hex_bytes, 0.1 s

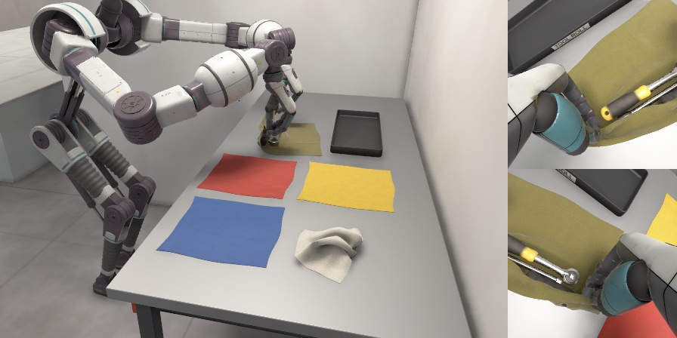R 50 493 1324, -47 88 11, 86 48 -17, 0, tips 19 63 148, 30 64 154, 4 69 155. L 94 499 1554, -47 88 8, -87 -47 16, 0, tips 22 -50 151, 26 -68 153, 9 -56 79. Base. Camera 1435, 0 44 90, 100 0 0

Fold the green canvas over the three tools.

7FE7FB7F9800800800FFF8008008008008008008008008007FF8067F4800800800FFF800800800800800800800800800800800800
